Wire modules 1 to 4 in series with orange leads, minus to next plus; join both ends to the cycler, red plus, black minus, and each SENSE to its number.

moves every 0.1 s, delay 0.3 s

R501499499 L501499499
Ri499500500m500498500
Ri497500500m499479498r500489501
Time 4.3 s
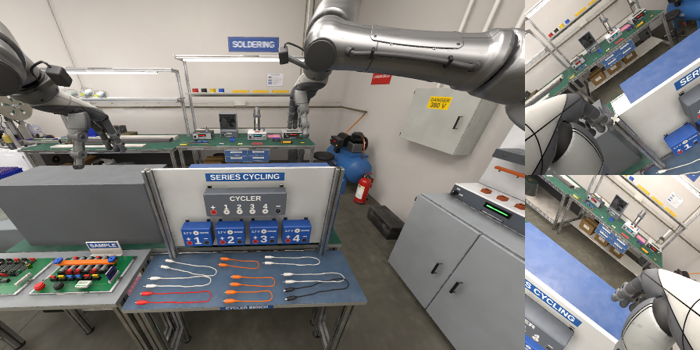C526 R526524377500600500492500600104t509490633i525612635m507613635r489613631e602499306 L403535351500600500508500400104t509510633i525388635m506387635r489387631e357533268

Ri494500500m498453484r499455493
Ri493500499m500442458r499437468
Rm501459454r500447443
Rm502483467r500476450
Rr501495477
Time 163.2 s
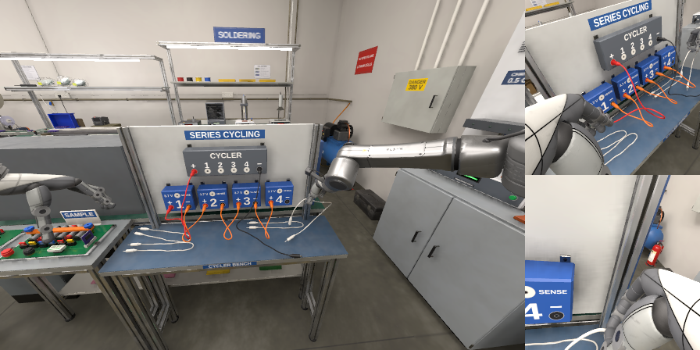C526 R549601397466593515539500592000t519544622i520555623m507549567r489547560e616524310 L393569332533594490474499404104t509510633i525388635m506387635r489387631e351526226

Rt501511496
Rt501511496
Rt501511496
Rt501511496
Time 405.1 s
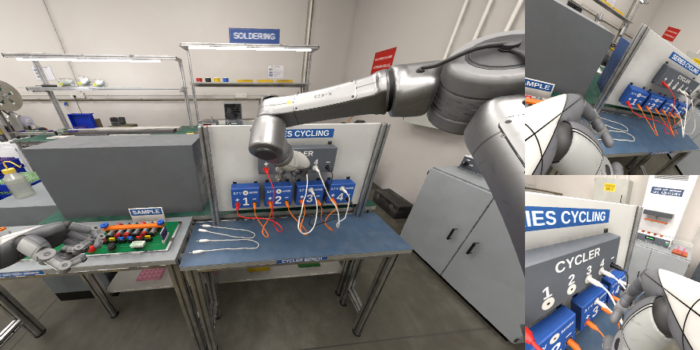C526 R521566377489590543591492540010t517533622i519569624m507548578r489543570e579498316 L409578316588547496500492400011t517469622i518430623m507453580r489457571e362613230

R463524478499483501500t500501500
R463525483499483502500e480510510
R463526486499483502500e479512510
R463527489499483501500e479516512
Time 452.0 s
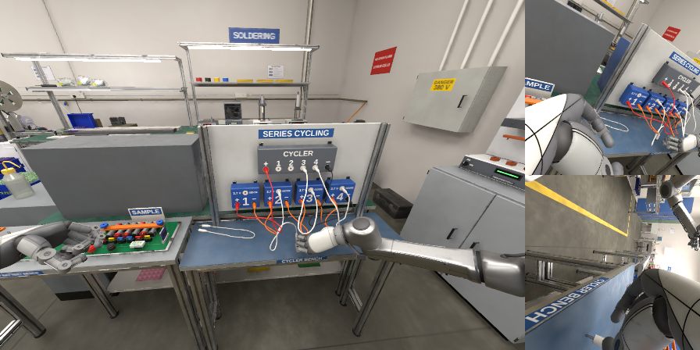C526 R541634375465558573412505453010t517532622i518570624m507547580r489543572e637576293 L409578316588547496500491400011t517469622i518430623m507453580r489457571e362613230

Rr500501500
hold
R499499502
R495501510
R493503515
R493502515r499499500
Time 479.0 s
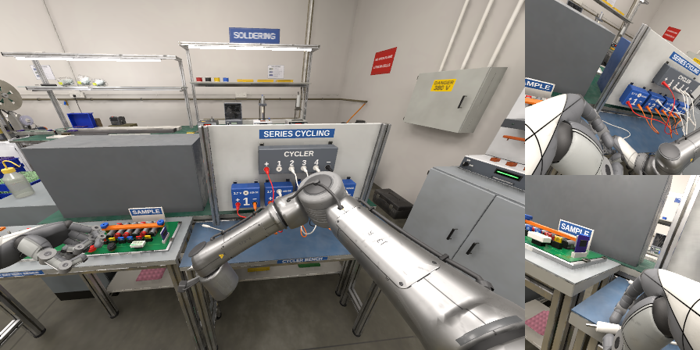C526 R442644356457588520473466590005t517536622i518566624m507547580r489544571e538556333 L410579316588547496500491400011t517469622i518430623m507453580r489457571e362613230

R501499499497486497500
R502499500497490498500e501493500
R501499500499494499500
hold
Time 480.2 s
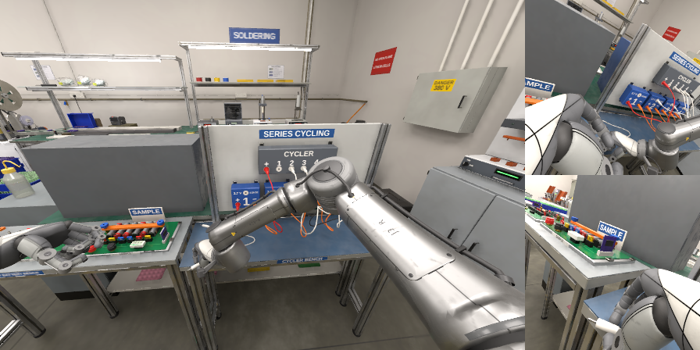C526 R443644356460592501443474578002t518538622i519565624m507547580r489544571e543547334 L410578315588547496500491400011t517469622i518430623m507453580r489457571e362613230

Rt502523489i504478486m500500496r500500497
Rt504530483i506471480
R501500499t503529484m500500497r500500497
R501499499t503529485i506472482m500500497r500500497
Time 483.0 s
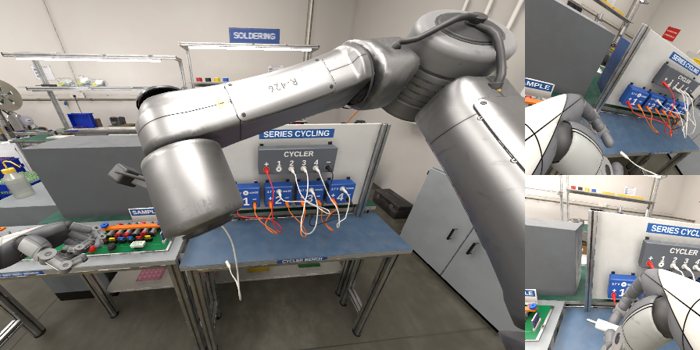C526 R468558323458587524530488595000t518541621i519562623m507548568r489547560e558493315 L410579316588547496500491400011t517469622i518430623m507453580r489457571e362613230

R543478502497513502500t503529485
R549490507497514502500t503529485e537499491
R550498511497514502500t503529485e538503493
R549502513497514502500t503529485
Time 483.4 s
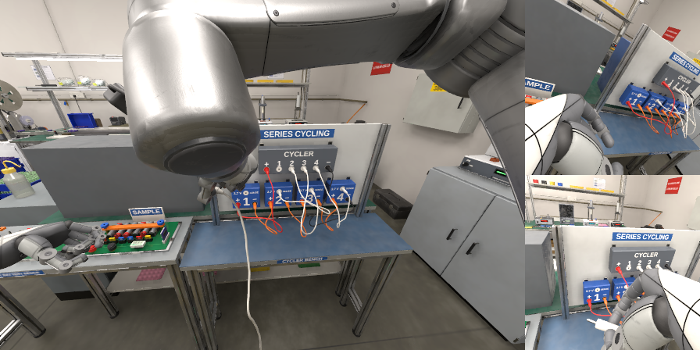C526 R484541321460587529551494586000t518541621i519562623m507548568r489547560e571485307 L410579316588546496500492400011t517469622i518430623m507453580r489457571e362613230

R545509519497514502500t503529485
R540516525497514501500t503529485
R531523530497514501500t503529485
R523527534498514502500t503529485
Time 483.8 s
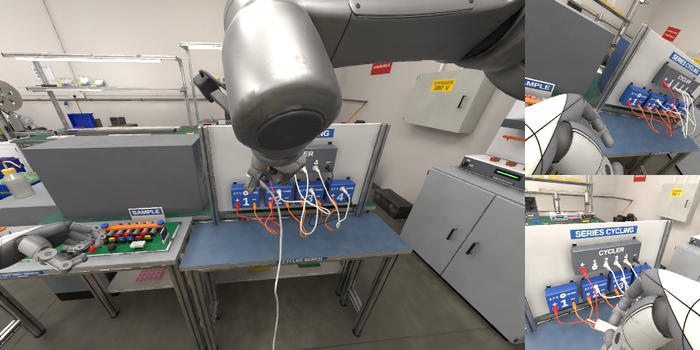C526 R504543327463587533567500574000t518541621i519561623m507548568r489547560e588488305 L409579316588547496500492400011t517469622i518430623m507453580r489457571e362613230

R520529537498514502500t503529485
R518528539498514502500t503529484e502519513
R514526541498514502500t503529484e497517514
R510522542498514502500t503529484
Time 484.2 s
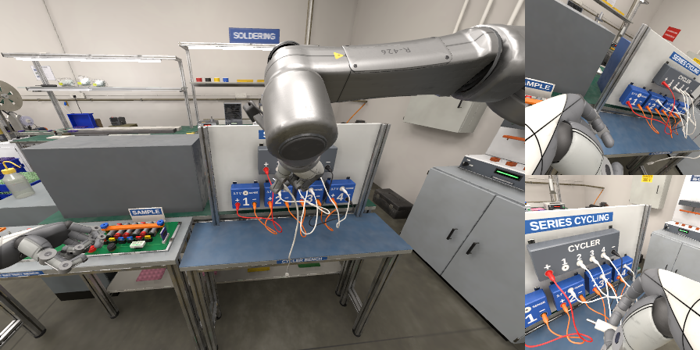C526 R514553340468588536580504560000t518541622i519561623m507548568r489547560e593494308 L409579316588547496500491400011t517469622i518430623m507453580r489457571e362613230

R506518545498514502500t503529484
R502515547498513502500t503529484
R500512548498513502500t503529484
R498510548499514503500t503529484
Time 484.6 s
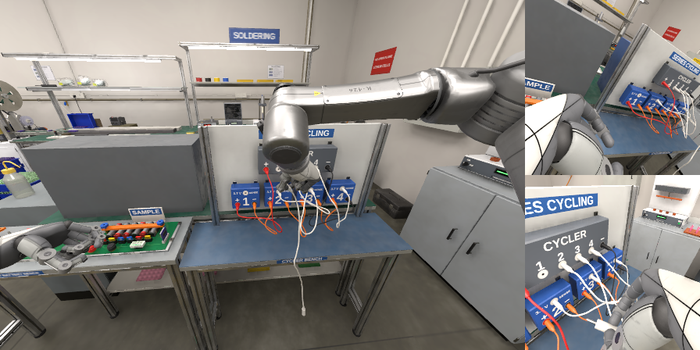C526 R520564359473588538590509542000t518541621i519561623m507548568r489547560e593502314 L409579316588547496500491400011t517469622i518430623m507453580r489457571e362613230

R497507547499514503500t503529484
R497505544499513502500t503529484
R497503535500509502500t503529484
R497502525500506502500t503529484
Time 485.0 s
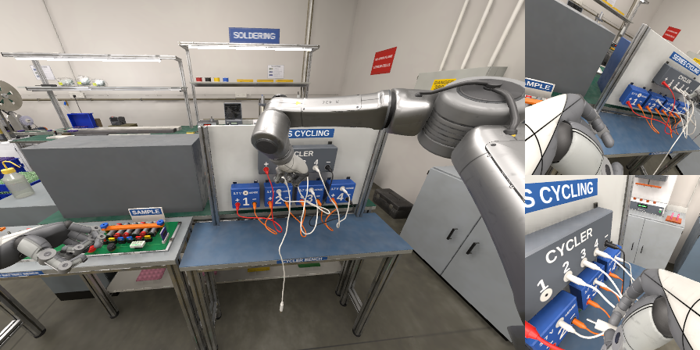C526 R520570383479589540597514519000t518541621i519561623m507548568r489547560e582511323 L409579315588547496500491400011t517469622i518430623m507453580r489457571e362613229

R499499513t503529484
R500498504t503529484
R501498499501500500500t502527486i505475483
Rt501522489i504479487m500501499r500500499
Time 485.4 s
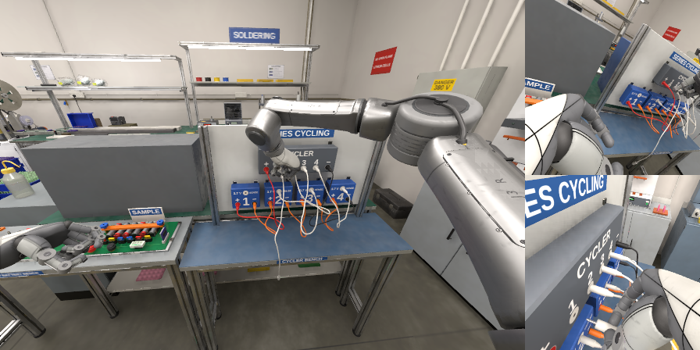C526 R519571395482590540598516509000t518541621i519561623m507548568r489547560e574515326 L410579315588547496500491400011t517469622i518430623m507453580r489457571e362613229

R501499499501500500500t501516493i503484491m500501498r499501498
Rt500513495i502487494r500500499
Rt500513495m500499500
Rt500513494m500500501r500500501
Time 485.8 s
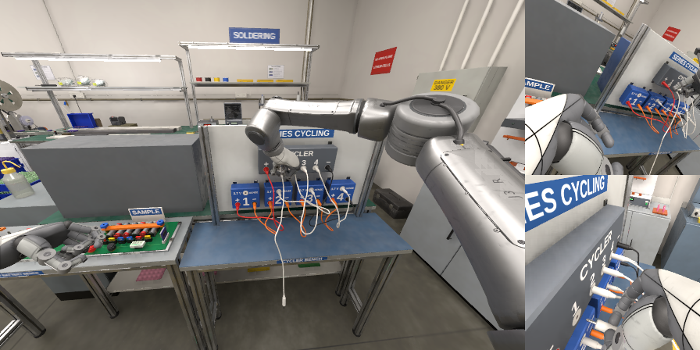C526 R519571395482589541598516509000t518541622i519562623m507549567r489547559e574515326 L410579315588547496500491400011t517469622i518430623m507453580r489457571e362613229

Rt500513494i502487492
Rt500513494m500500501
Rt500513495
Rt500513495r500499500
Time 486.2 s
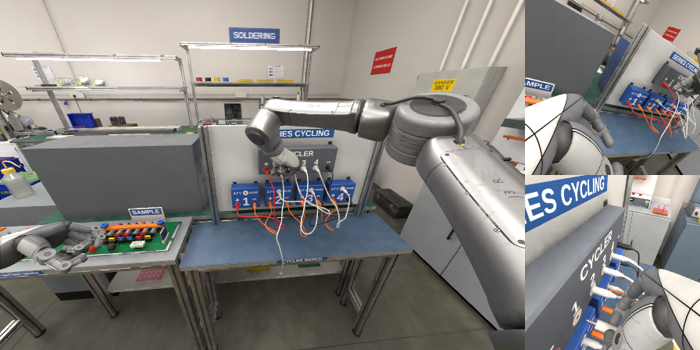C526 R519571395482589541598516509000t518541622i519562624m507549567r489547559e574515326 L410579315588547496500491400011t517469622i518430623m507453580r489457571e362613229

R501499499t500513494i503487493
Rt500513494
Rt500513494
Rt500513495
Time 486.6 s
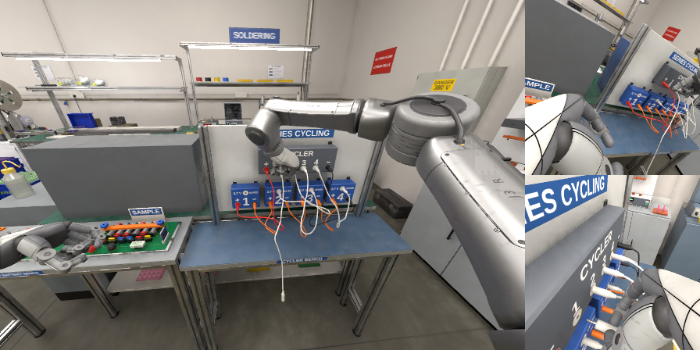C526 R519571395482589541598516509000t518541622i519562623m507549567r489547560e574515326 L410579315588547496500491400011t517469622i518430623m507453580r489457571e362613229

Rt500513495
Rt500513495
Rt500513495
Rt500513495
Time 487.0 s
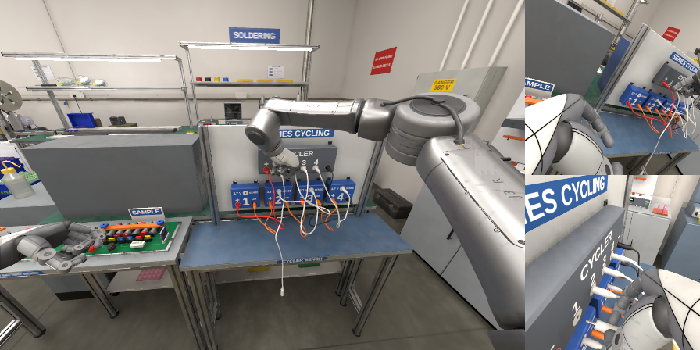C526 R519571395482589541598516509000t518541621i521562623m507549567r489547560e574515326 L410579315588547496500491400011t517469622i518430623m507453580r489457571e362613229

Rt501513495
Rt501513495
Rt501513495
Rt501513494
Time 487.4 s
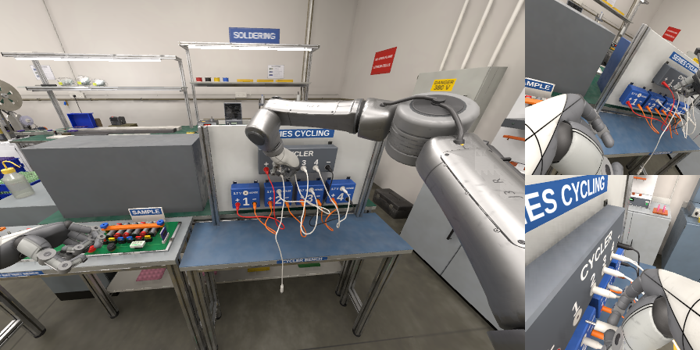C526 R518571395482589541598516509000t518541622i521562623m507549567r489547560e574515326 L410579315588547496500491400011t517469622i518430623m507453580r489457571e362613229

Rt501513494
Rt501513495
Rt501513495
Rt501513495
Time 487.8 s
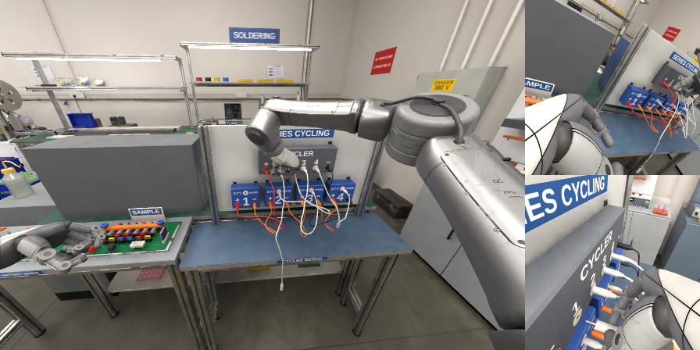C526 R519571395482589541598516509000t518541621i521562623m507549567r489547560e574515326 L410579315588547496500491400011t517469622i518430623m507453580r489457571e362613229

Rt501513495
Rt501513495
Rt501513495
Rt501513494
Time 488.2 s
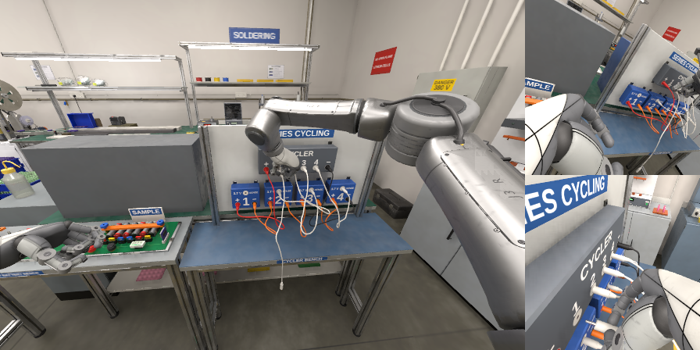C526 R519571395482589541598516509000t518541622i521562623m507549567r489547560e574515326 L410579315588547496500491400011t517469622i518430623m507453580r489457571e362613229

R501499500500501500500t501512495i501488494
R500501503499505500500t501511495i500489494
R500504506498508500500t501510496i500489495
R500503507499506500500t501511496
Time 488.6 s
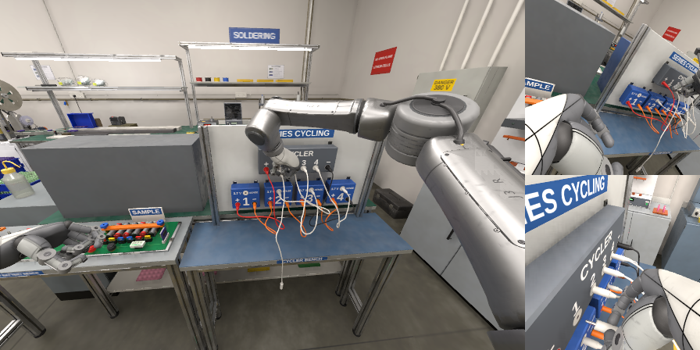C526 R518571395482589541598516509000t518541621i521562623m507549567r489547560e573515326 L410579315588547496500491400011t517469622i518430623m507453580r489457571e362613229

R500500507499502500500t501511496
R501496505495499500500t501510496i502490495
R501494502492498500500t501509496i502491495
R501496501494499500500t501509497
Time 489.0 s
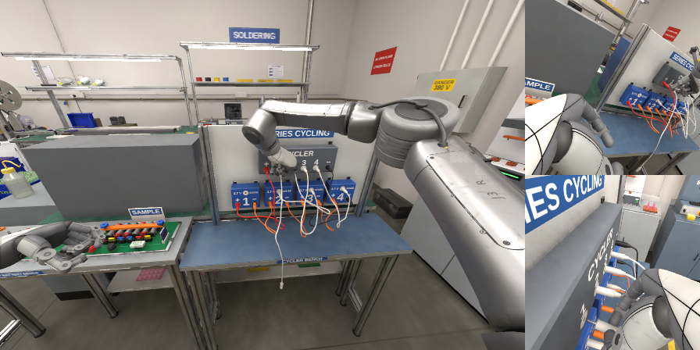C526 R518572398485590541599516500000t518541622i519562624m507549567r489547560e569517328 L410579315588547496500491400011t517469622i518430623m507453580r489457571e362613229

R501498500t501509497
hold
Rt501510496i502490495
Rt500509497i501491496
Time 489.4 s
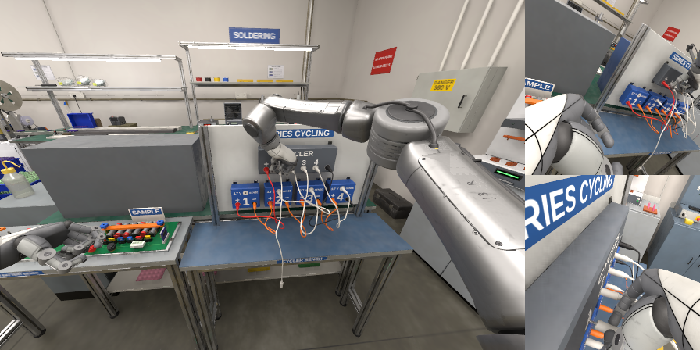C526 R518571399485593532599516501000t518540622i519562623m507549567r489547560e566517328 L410579315588547496500491400011t517469622i518430623m507453580r489457571e362613229

Rt501509497
R501498500t501509497
R501497501499500500500t501509497
Rt501510496i502490495
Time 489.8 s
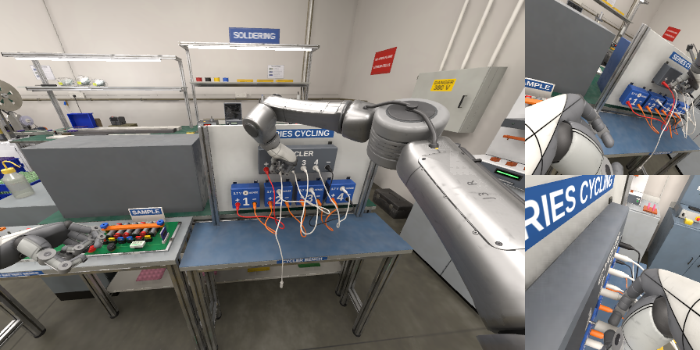C526 R518571399485593532599516501000t518540622i519562624m507549567r489547560e566517328 L410579315588547496500491400011t517469622i518430623m507453580r489457571e362613229

R501499501t501512495i502488494
Rt501514494i503486493
R501499501t501516493i503485491
R501499501t502518492i504483490
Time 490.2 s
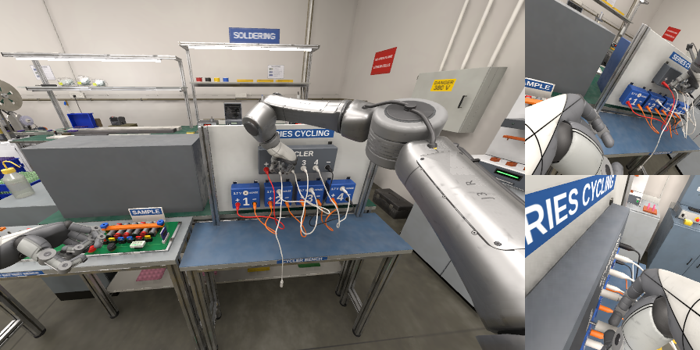C526 R518570400485594531599516500000t518540622i519562624m507549567r489547560e565517329 L410579315588547496500491400011t517469622i518430623m507453580r489457571e362613230

R501499501t502519491i504481489
R501500501t502520491
R501500501t502519491
R501500501t502519491
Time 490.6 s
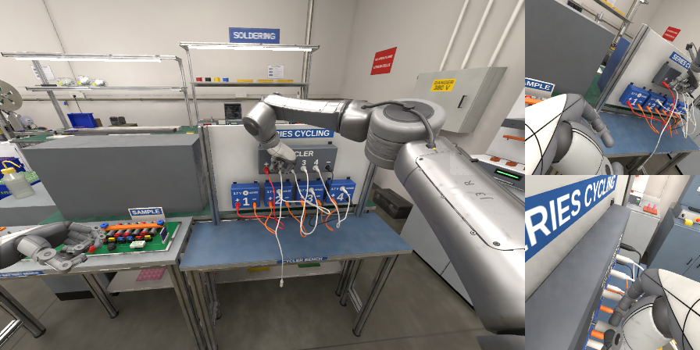C526 R518570400485594531599516500000t518541621i519562623m507549567r489547560e565518329 L410579315588547496500491400011t517469622i518430623m507453580r489457571e362613230

Rt502519491
Rt502519492
Rt502519492
R501500501500499500500t502523489i505479487r500500501
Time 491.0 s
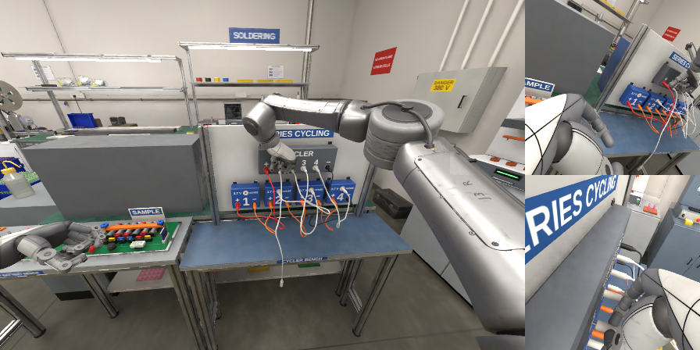C526 R518570401485594532599516500000t518541621i519561623m507549567r489547560e564518329 L410579316588547496500491400011t517469622i518430623m507453580r489457571e362613230

R502499501501497500500t503528485i506474482
R502499500503495500500t503529484i506473481
R501500501t503530484
R501500502t503530484
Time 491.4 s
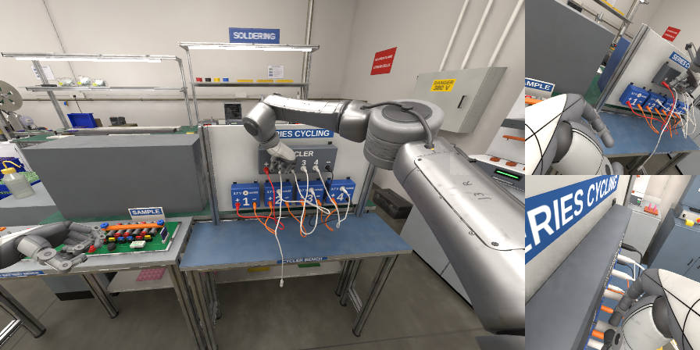C526 R518571401485594531599515502000t518541621i519561623m507549567r489546560e564518329 L410579316588547496500491400011t517469622i518430623m507453580r489457571e362613230

R501500502t503530484
R501500502t503530484
R501500503t503530483
R501500504t503530483
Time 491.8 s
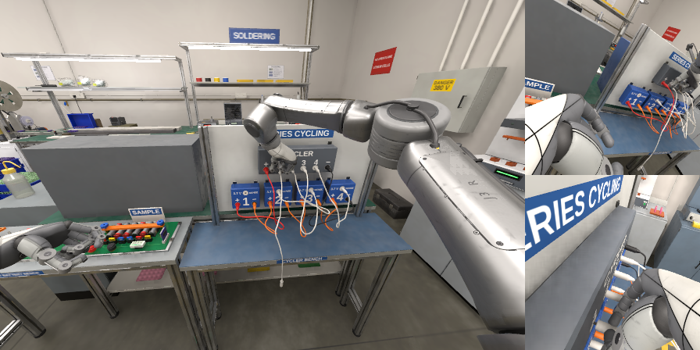C526 R518571401484593533599515506000t518541622i519561623m507549567r489547561e566517329 L409579316588547496500492400011t517469622i518430623m507453580r489457571e362613230

R501500504t503530483
R501500504t503530483
R501500504t503530483
R501500504t503530483
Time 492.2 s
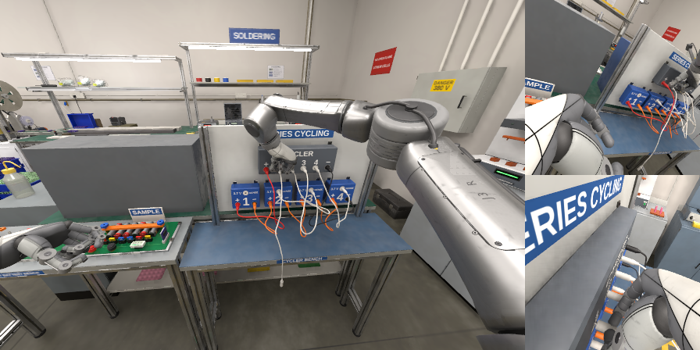C526 R518571402484593533599515506000t518541622i519561623m507549567r489547561e566518329 L410579316588547496500492400011t517469622i518430623m507453580r489457571e362613230

R501500505t503530483
Rt503530483
R501501505t503530483i506473482
Rt503529484i506473481
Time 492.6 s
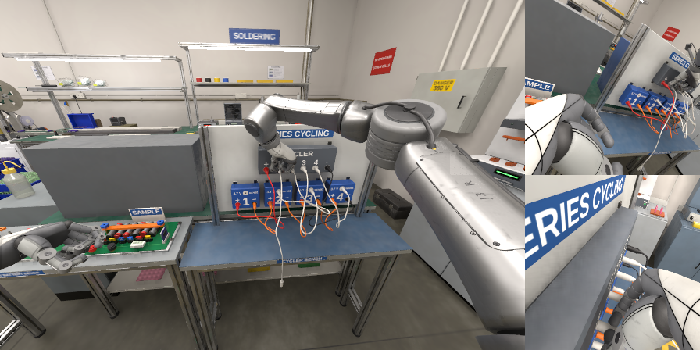C526 R518571403484593533599515506000t518541622i519561623m507549567r489547561e565518329 L410579316588547496500492400011t517469622i518430623m507453580r489457571e362613230

Rt503529484
Rt503530484
Rt503523489i505478487
R501500502t501508497i502492496
R501499498t500499500i500500501
R500499497i500501500
Rt500499500
R501498496i500500499
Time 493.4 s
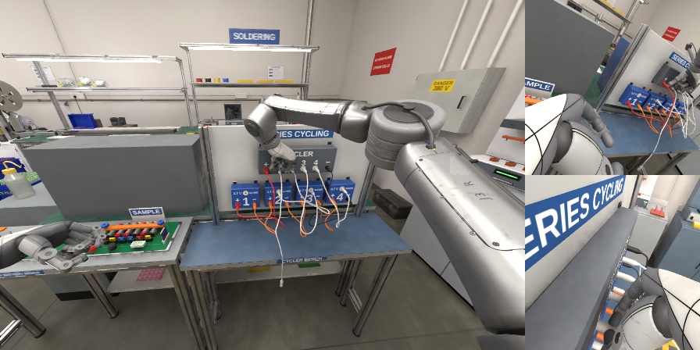C526 R518570403484593533599515506000t518541622i519561623m507549567r489547561e565518329 L409579316588547496500492400011t517469622i518430623m507453580r489457571e362613231

R501496495t500497500i500502499
R502491492t499493500i499505500m500499504r500499503
R504487487499501501500t499494500i499507500m500498507r500499506
R506487476498505505500i499504500m500498508r500499506
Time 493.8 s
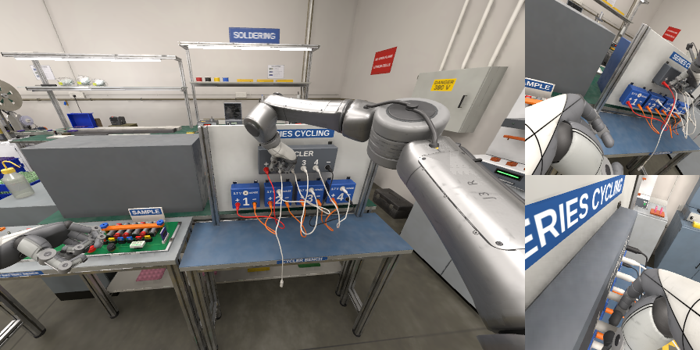C526 R518570401484593533599515506001t518539622i519564623m507549567r489547561e566517328 L410579315588547496500491400011t517469622i518430623m507453580r489457571e362613229

R506490467496509509500i500501500m500500507r500499506e519493494
R507495463495512511500m500500505r500498505e521490492
R507498461495513512500m500501504e523492492
R506501460494514513500e526499493
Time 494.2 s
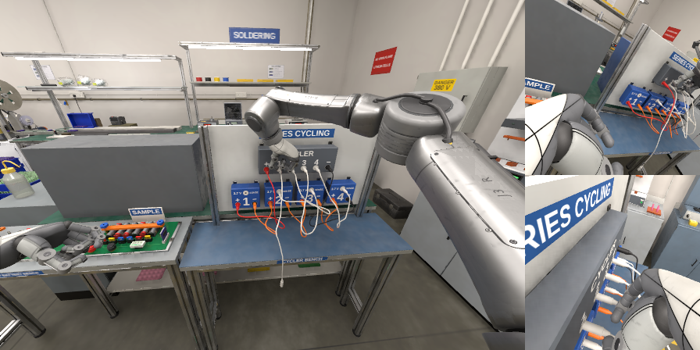C526 R519565394481593532598520500009t517533622i518570623m507546575r489545567e573513326 L410579315588547496500491400011t517469622i518430623m507453580r489457571e362613229

R506503460493514513500
R506506462493513512500
R506509462494513512500
R505512462494513513500
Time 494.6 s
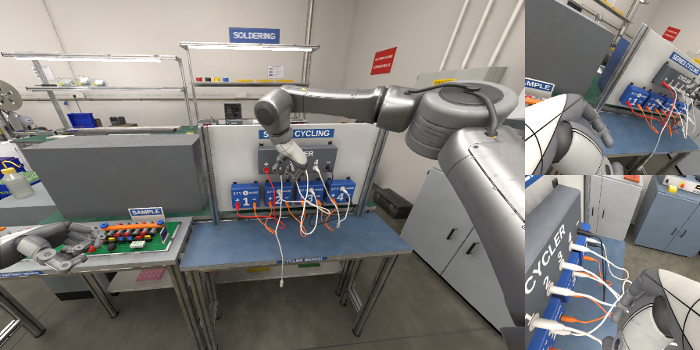C526 R521565377470590531591537479009t517533622i518570623m507547580r489543571e585511322 L409579315588547496500491400011t517469622i518430623m507453580r489457571e362613230

R505515463494514513500
R506518465493514513500
R506520466493513513500
R505523468494513513500
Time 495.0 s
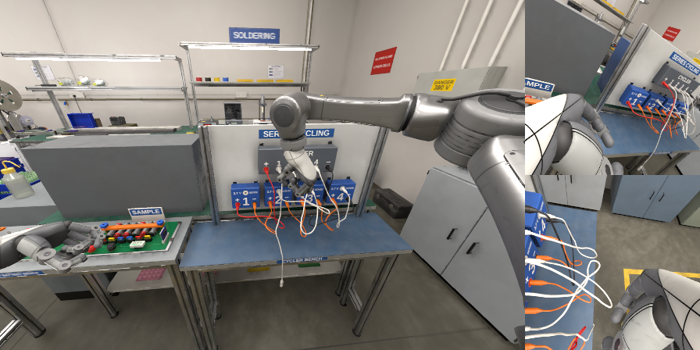C526 R522568363461587531578549462010t517533622i518570623m507547580r489543571e595514319 L409578315588547496500491400011t517469622i518430623m507453580r489457571e362613230

R505525470494513513500
R505528472494513513500
R505531475494513513500
R504533479494513513500
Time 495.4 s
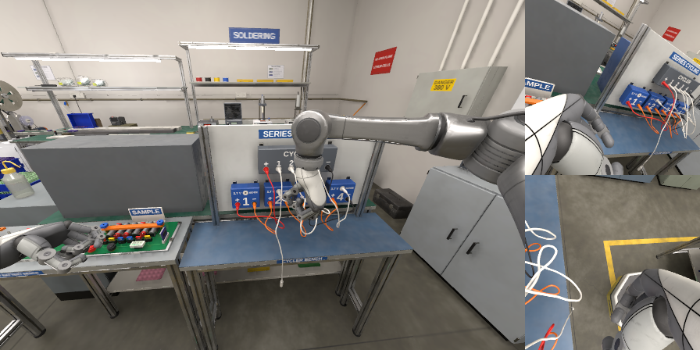C526 R523578347451580534555559441010t517533622i518570623m507547580r489543571e611523314 L409578315588547496500491400011t517469622i518430623m507453580r489457571e362613230

R504534482494514513500
R503536485494513513500
R503538488494513513500
R503539492495513513500
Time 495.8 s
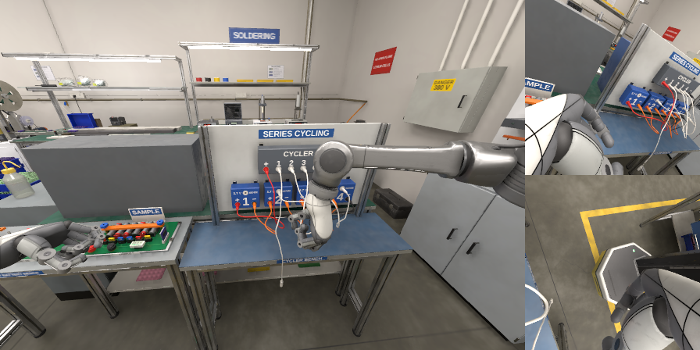C526 R524590338445574538534562429010t517533622i518570623m507547580r489543571e620531310 L409578316588547496500491400011t517469622i518430623m507453580r489457571e362613230

R503538495495513513500
R502539497495514513500
R502540500495514513500
R502539503495513513500
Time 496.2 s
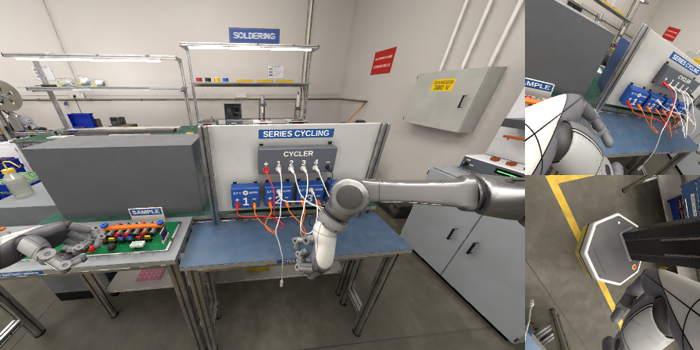C526 R525606334440567544507559420010t517533622i518570623m507547580r489543571e629542304 L409578316588547496500491400011t517469622i518430623m507453580r489457571e362613230

R501539506495513513500
R500539508495514513500
R501538510495514513500
R501537511496514513500
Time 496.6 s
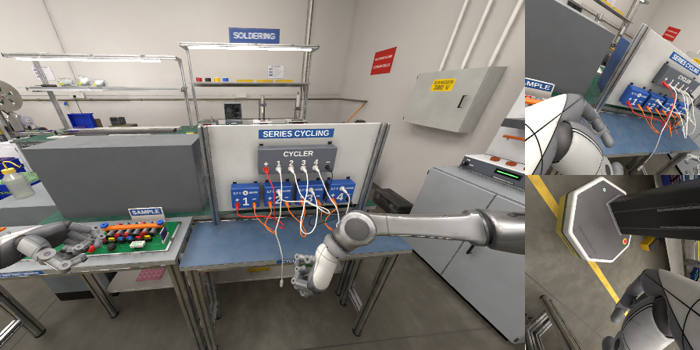C526 R525624335438558553476550417010t517533622i518570623m507547580r489543571e635560298 L409578316588547496500491400011t517469622i518430623m507453580r489457571e362613230

R500537512496514512500
R500537514496514512500
R500536515496514513500
R500536515496514513500
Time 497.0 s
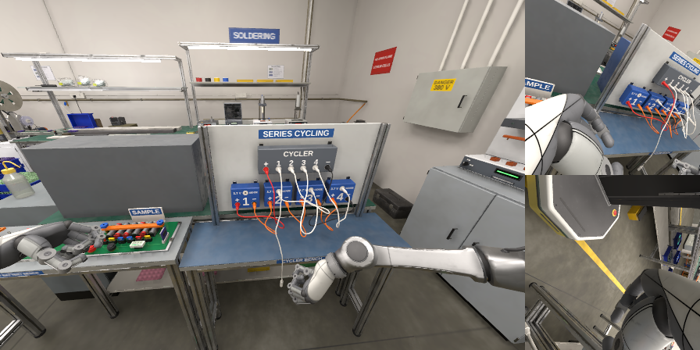C526 R525640340439551561451536421010t517533622i518570623m507547580r489543571e637578292 L409578316588547496500491400011t517469622i518430623m507453580r489457571e362613230

R500536516496515512500
R500537516495515512500
R500536514496514512500
R500536510496513511500
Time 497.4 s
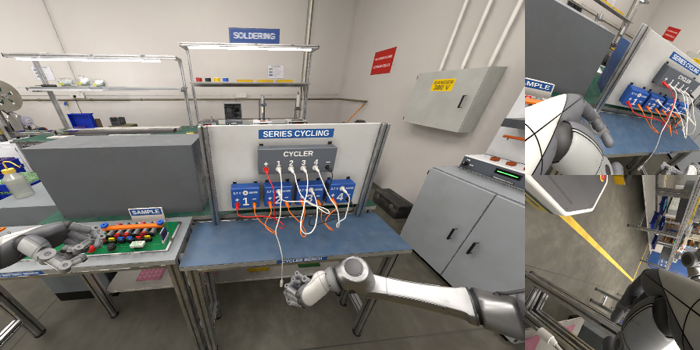C526 R525656347444545569431520431010t517533622i518570623m507547580r489543571e634602282 L409578316588547496500491400011t517469622i518430623m507453580r489457571e362613230

R501534504497512509500
R501521501499508505500
R501507499500503502500
hold
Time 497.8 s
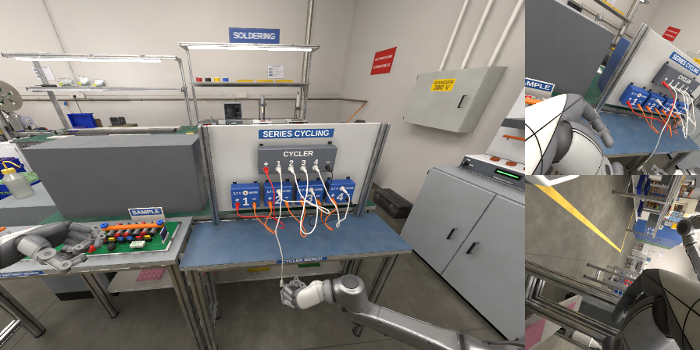C526 R525669353449542575418503443010t517533622i518570623m507547580r489543571e627619273 L409578316588547496500491400011t517469622i518430623m507453580r489457571e362613230

hold
hold
hold
R500500499
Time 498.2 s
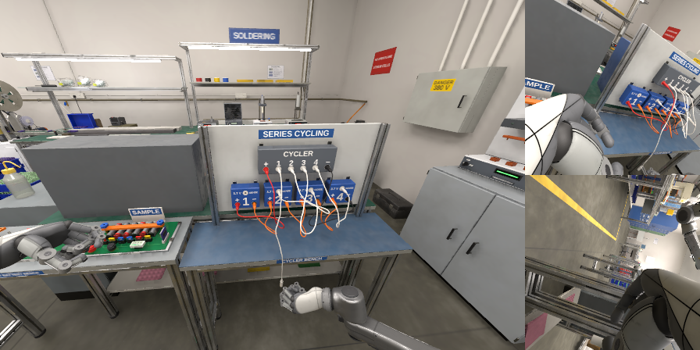C526 R525674353452540578414499448010t517533622i518570623m507547580r489543571e623625267 L409579316588547496500491400011t517469622i518430623m507453580r489457571e362613230

R500501499
hold
hold
hold
R496499508
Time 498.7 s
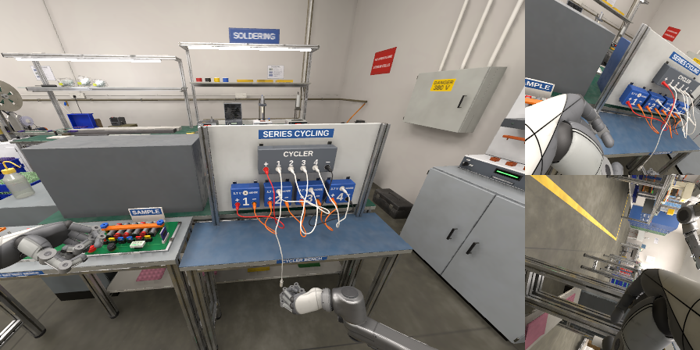C526 R525675353452540578414499448010t517533622i518570623m507547580r489543571e623626267 L409579316588547496500491400011t517469622i518430623m507453580r489457571e362613230

R491499516
R490499517
R493499514
R495499509
R497499505
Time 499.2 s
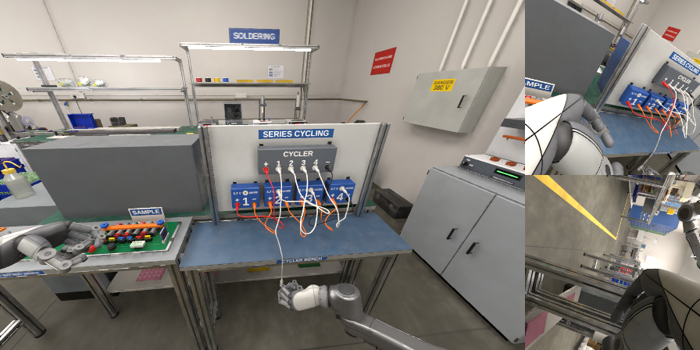C526 R523675357452540578414499448010t517533622i518570623m507547580r489543571e620626271 L409578316588547496500491400011t517469622i518430623m507453580r489457571e362613230

R499499503
hold
hold
hold
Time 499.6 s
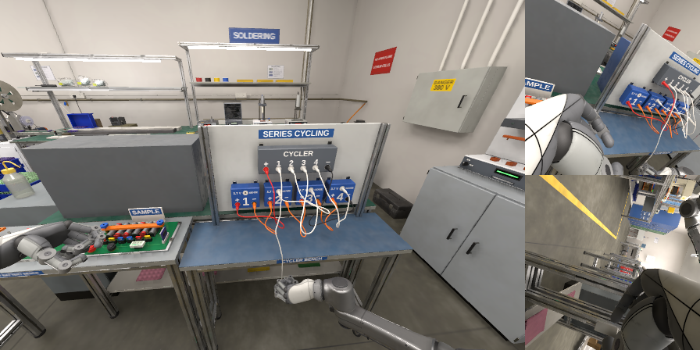C526 R520675362452540578414499448010t517533622i518570623m507547580r489543571e618627275 L409578316588547496500491400011t517469622i518430623m507453580r489457571e362613230

R501500499t500503500i500497500
Rt501505500i500496500
Ri501496500
Rt501505500i501496500
Rt501505500i501496500
